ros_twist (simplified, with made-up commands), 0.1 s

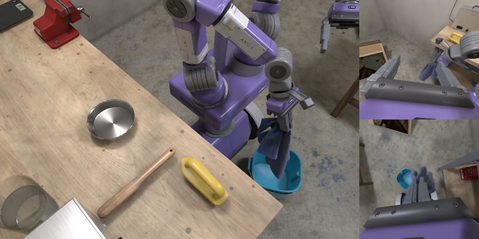R 361 -137 903, 41 0 -91, -1 -100 0, 6. L 364 36 1105, 51 -73 -45, -84 -53 -9, 94. Camera 476 -671 1646, -42 36 -84, 69 72 -4

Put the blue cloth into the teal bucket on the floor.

right_twist: {linear: {x: 0.041, y: 0.091, z: -0.091}, angular: {x: -0.01, y: 0.04, z: 0.68}}
right_gripper: {position: 0.005}
left_twist: {linear: {x: 0.000, y: 0.000, z: 0.000}, angular: {x: 0.00, y: 0.00, z: 0.00}}
left_gripper: {position: 0.094}
